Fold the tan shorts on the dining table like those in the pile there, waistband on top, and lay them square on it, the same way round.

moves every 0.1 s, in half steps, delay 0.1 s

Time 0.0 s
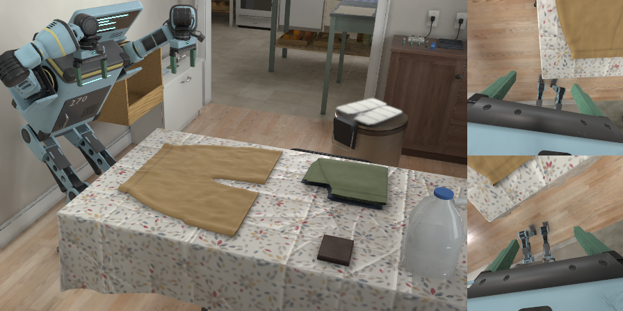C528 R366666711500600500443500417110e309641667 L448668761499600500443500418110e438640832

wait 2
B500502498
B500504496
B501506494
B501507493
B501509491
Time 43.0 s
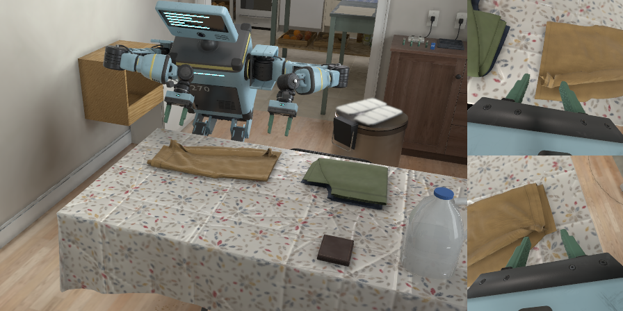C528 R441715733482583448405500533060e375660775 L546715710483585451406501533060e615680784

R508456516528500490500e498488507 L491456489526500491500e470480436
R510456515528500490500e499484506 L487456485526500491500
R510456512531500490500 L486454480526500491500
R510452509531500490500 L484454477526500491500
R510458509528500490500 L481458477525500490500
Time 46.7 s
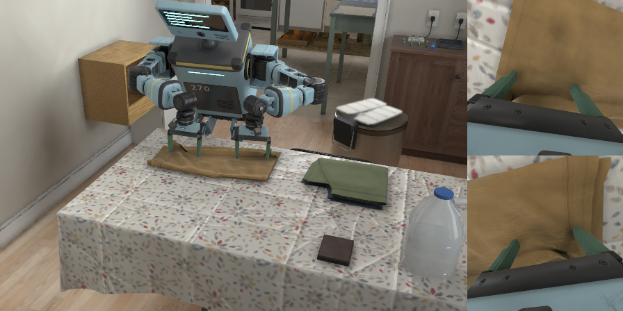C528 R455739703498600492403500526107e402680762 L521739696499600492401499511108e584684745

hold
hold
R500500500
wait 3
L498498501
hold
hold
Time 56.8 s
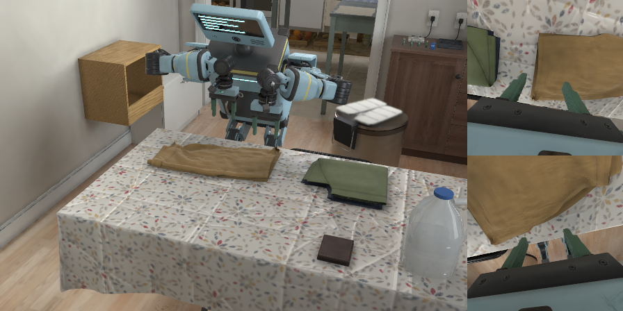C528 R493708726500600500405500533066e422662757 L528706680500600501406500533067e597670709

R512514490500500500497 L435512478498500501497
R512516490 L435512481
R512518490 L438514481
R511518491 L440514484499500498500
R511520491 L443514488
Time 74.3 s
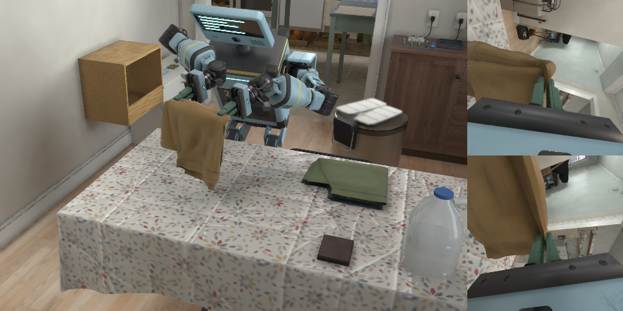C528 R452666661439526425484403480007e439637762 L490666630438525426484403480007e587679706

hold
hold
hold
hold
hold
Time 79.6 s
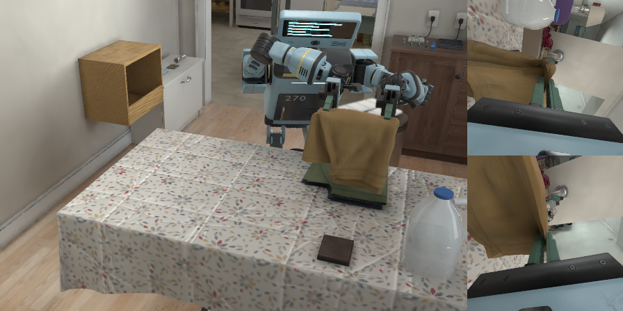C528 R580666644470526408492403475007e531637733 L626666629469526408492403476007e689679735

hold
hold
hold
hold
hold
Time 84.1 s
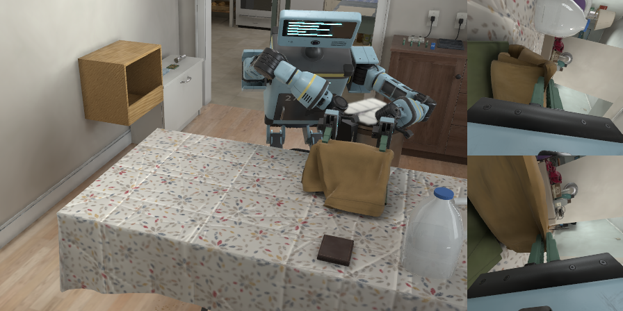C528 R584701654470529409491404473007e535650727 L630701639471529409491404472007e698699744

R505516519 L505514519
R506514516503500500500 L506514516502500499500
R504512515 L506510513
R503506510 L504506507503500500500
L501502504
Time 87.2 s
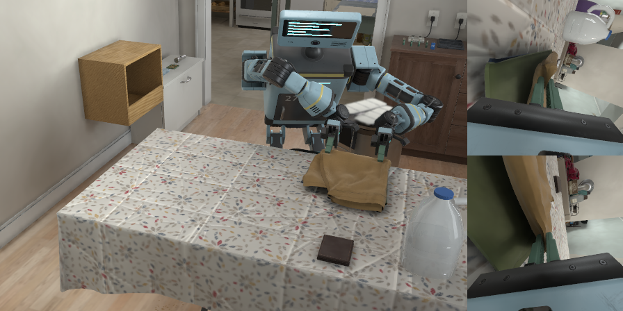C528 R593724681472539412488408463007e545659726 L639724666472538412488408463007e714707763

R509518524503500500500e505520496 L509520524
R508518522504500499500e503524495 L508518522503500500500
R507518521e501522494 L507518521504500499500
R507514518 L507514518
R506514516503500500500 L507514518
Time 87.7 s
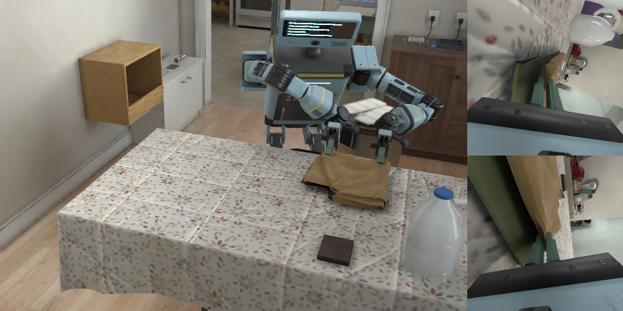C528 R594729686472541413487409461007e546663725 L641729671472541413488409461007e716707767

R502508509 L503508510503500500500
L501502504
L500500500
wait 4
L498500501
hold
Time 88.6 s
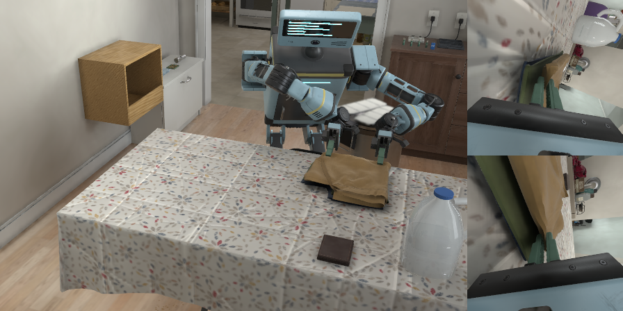C528 R595731688472542414487409460007e547665725 L642731673473542414487409460007e717707768

hold
R501500502 L501500502
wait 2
R501500504 L501500504
R502502509503498500500 L502502509502500499500
R500502513 L503502513
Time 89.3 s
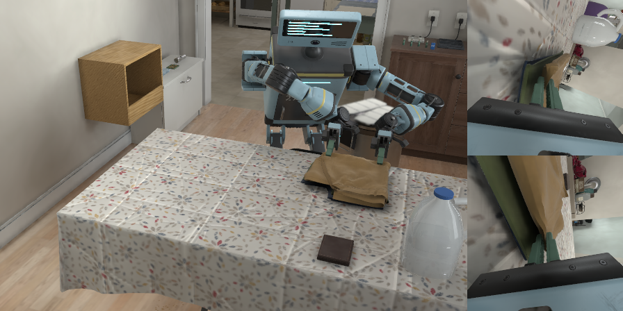C528 R595731689473543414487410459007e547665725 L642731674473543414487409459007e717707769

R502502514503500500500 L502502514502500499500
R503504516504500499500e497510497 L502502514504500499500
R503504516e493514495 L502502514
R500502513503500500500e497512497 L502502514
R500500510 L502502512502500499500
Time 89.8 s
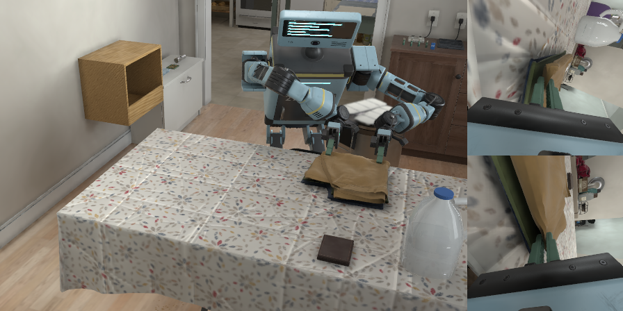C528 R596732693473545415487411457007e546667724 L642732678473544415486410458007e719707771

R501502507 L502502506
R500502503502500499500
hold
hold
R501498502500500500507 L501500502500500500507
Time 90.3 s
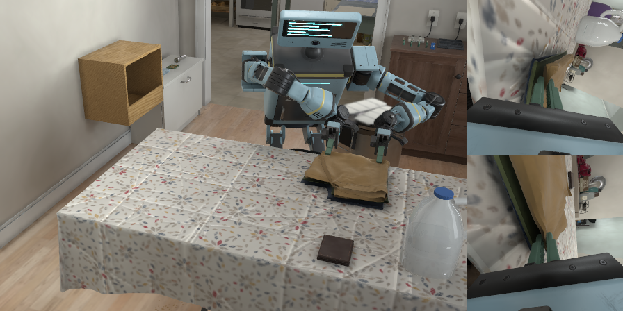C528 R596732693473546415486411457007e546667724 L642732679473545415486411457007e719707771

R501498502500500500517 L500498500500500500517
R500496500 L500496500
R500496500 L500494500
R500496500 Le504488499
L500498503
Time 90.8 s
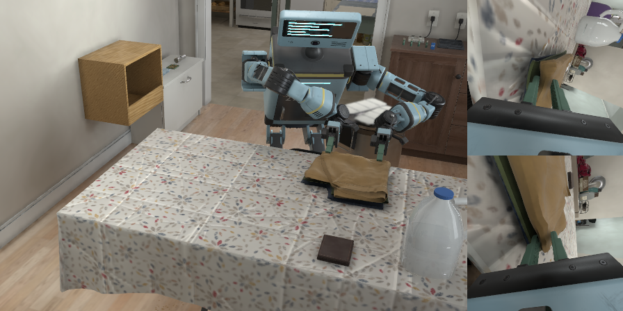C528 R596731694473546415486411456024e546666724 L642731679473545415486411457024e719706771

R502496509 L502498509
R506496516498500501503 L506498516501500502503
R508496522e513508503 L508494522501500502503
R508494525e504514499 L506492523
R509492526e503522497 L508490525502500499500
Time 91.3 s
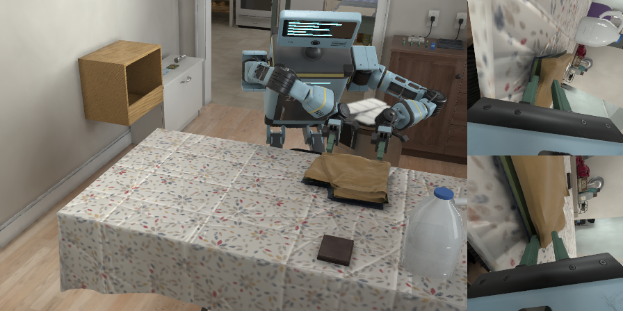C528 R597730697473545415486411457027e547666725 L644730682473545415486411457027e721704773

R510490528503502500500e504514499 L509488526
R509488526e504514499 L509486526503500500500
R508482522504500499506e499506498 L509482524503500500506
R503476516506500498500e496482501 L507478515506500498500
R498470510507500496509e488466502 L506472508510500497509
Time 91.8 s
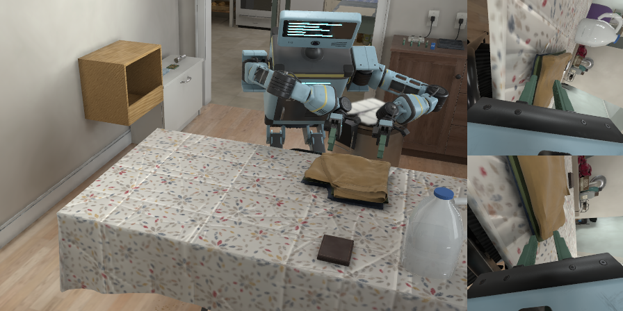C528 R599726704473548416486412454033e548670724 L646726689473547416486412455033e724700778

R496466508512500495500e483456504 L507464505513500497500e502480496
R497462505516500494508e479448507 L507462502516500494508e500476487
R498458504519500495500e478442508 L507460502518500493500e498472478
R498454504518500493507e476440512 L506452501516500494507
R497454503516500494500e476440515 L504456499516500494500
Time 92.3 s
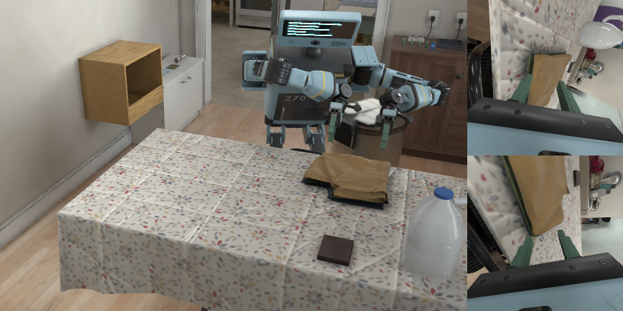C528 R598715706476561424481420442057e542655726 L648715690476561424482420442057e724692775

R497454500515500496506e476446515 L503454495515500496506
R495456497515500496500e472462510 L504454492515500496500
R492454494516500494506 L503452487515500496506
R490452488516500494500 L500452484516500494500
R487450485515500496506 L500450482516500494506
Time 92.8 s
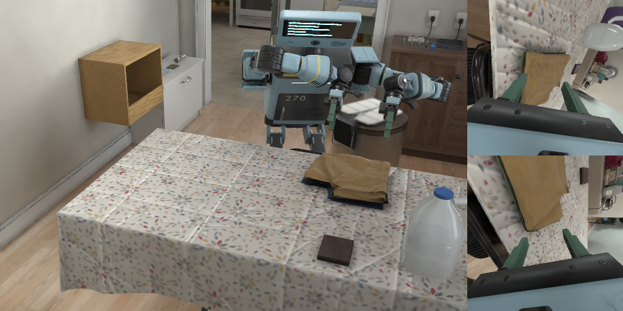C528 R597702705479572434478430432069e534645729 L648702688479572434478431432069e720686766

R486448483515500496500 L501448479515500496500
R485446482515500496505 L499446477515500496505
R482446478516500494500 L498444476515498496500
R482448478513500494500 L498448476513498494500
R489468486507500496500 L499468483507500496500
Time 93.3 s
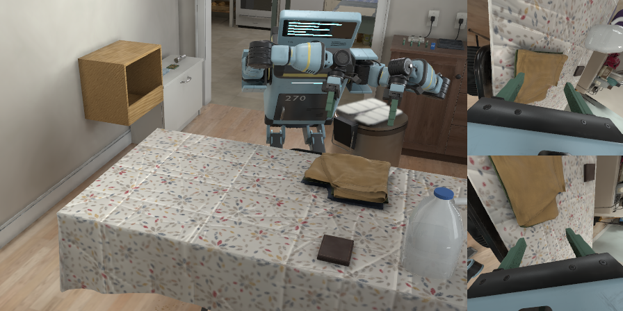C528 R593688699482581444475442423080e525641730 L648688682482581445476442422080e712678754

hold
L502498499500500500500
L500500500
hold
hold
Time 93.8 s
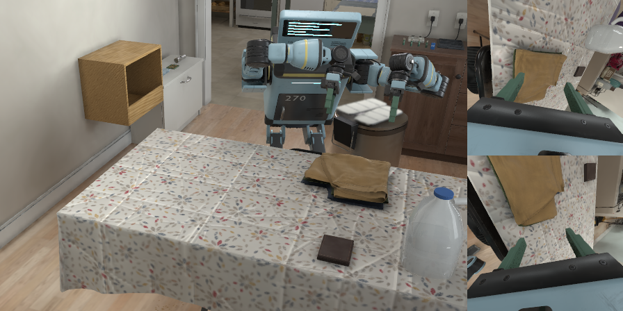C528 R592687699483582445475442422080e524641730 L648686681482582446475443422080e711678753

L502502499
hold
hold
hold
hold
hold
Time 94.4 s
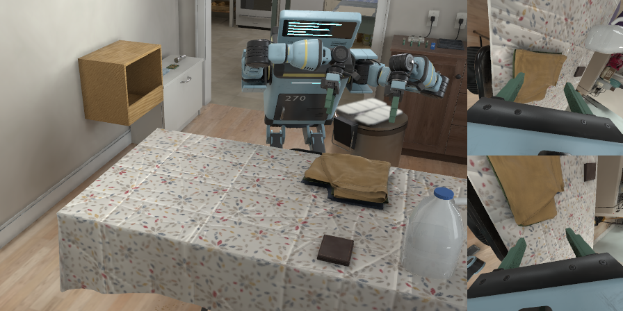C528 R592687699483582445475442422080e524641730 L648687681482582446475443422080e711678753

hold
hold
hold
hold
hold
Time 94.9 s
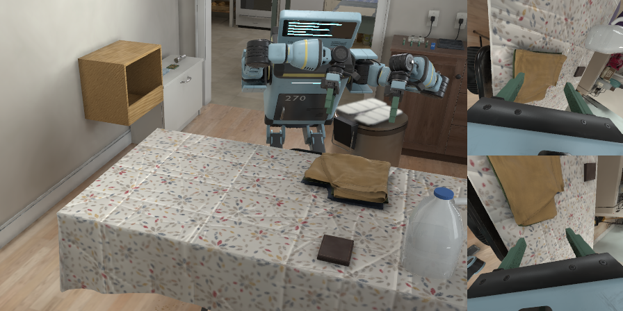C528 R592687699483582445475442422080e524641730 L648687681482582446475443422080e711678753

done
